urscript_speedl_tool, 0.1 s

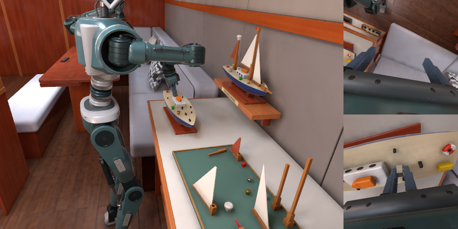R 32 511 1293, 26 96 6, -23 0 97, 16. L -315 269 1591, 1 100 -1, -36 1 93, 110. Base. Camera 629, 1 44 90, 100 -2 0

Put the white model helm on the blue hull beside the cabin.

speedl(in_tool([-0.002, 0.000, -0.004, 0.00, 0.00, 0.00]), a=5) # right
rq_move(183) # right
speedl(in_tool([0.000, 0.000, 0.000, 0.00, 0.00, 0.00]), a=5) # left
rq_move(0) # left
set_base([0.000, 0.000, 0.00])
